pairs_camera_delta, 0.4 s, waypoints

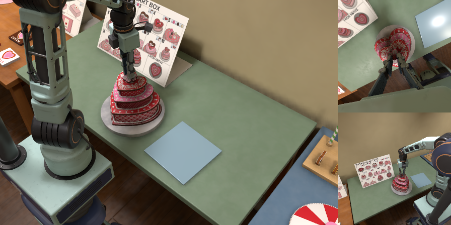R -142 -145 1287, 0 67 74, 55 62 -56, 17. Base. Camera 1074, -1 -67 -74

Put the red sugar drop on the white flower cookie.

position x=+0 y=+0 z=+0 rotation rx=-0.1 ry=+0.0 rz=+0.0 grip=+11 | base forward=+0 left=+0 turn_left=+0.0
